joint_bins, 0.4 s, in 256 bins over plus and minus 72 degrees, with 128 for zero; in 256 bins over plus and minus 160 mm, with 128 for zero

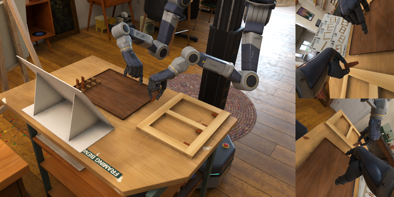R joints 14 28 -2 91 40 -110 -86, 478 -186 98, 18 -5 -98, 4 100 -4, 66, tips 15 -8 124, 15 103 125, 7 43 74, -10 40 66, -21 39 60. L joints 19 33 -55 94 20 -64 -14, 543 1 108, 34 8 -94, -60 79 -15, 5, tips 16 -33 125, 16 -61 125, 7 -45 63, -10 -43 56, -22 -42 51. Torso joints 579. Base. Camera 1346 594 778, -65 -51 -56, -63 77 3

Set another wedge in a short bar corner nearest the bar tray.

118 116 123 145 127 123 146 178 128 128 128 128 128 128 128 128 128 128 128 128 128 128 128 151 105 139 143 153 110 129 0 128 128 128 128 128 128 128 128 128 128 128 128 128 128 128 128 128 128 128
